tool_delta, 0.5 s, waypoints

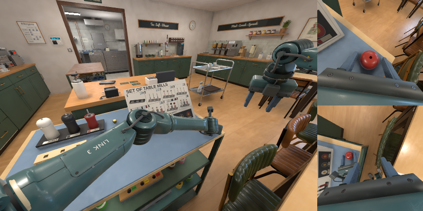R 413 228 381, 10 98 14, 83 0 -56, 62. L 300 433 476, 40 64 65, 85 -1 -52, 69. Base. Camera 1307, 0 51 86, 100 0 0

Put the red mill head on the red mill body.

R500500500 L500500500500500500470
